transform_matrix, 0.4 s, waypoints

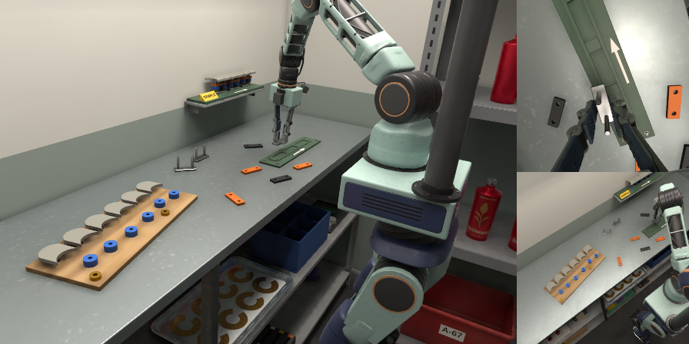R 502 -346 67, 6 -3 -100, -99 14 -6, 23. Base. Camera -156 963 531, 46 -80 -38, -86 -51 6
matrix: -0.143 -0.988 0.059 0.502 -0.989 0.141 -0.033 -0.346 0.024 -0.063 -0.998 0.067; gripper: 0.023
base: 0.000 0.000 0.000

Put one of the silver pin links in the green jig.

matrix: -0.022 -0.996 0.087 0.485 -0.999 0.018 -0.049 -0.454 0.047 -0.088 -0.995 0.068; gripper: 0.012
